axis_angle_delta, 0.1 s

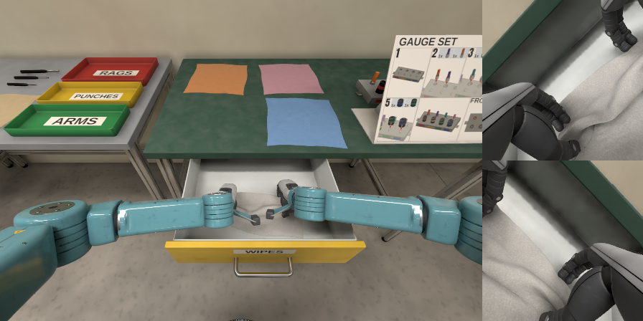R 503 -135 712, 1 0 -100, 100 2 1, 57, tips 15 11 124, 21 83 126, 4 83 125. L 488 35 711, 2 0 -100, -100 1 -2, 27, tips 15 -26 124, 21 -70 125, 4 -67 125. Base. Head 0 49. Camera 165 0 1311, 66 0 -75, 0 -100 0

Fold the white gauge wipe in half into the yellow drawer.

right position: -0.1 0.0 0.0; rotation: 0.02 0.99 0.14 0.1; gripper: 5.8; thumb: 0.0 0.0 0.0; index: 0.0 0.0 0.0
left position: 0.0 0.0 -0.2; rotation: 0.88 0.35 -0.31 0.1; gripper: 2.8; thumb: 0.0 0.2 0.1; index: 0.0 0.0 0.0; middle: 0.0 0.0 0.0
base: 0.0 0.0 0.0
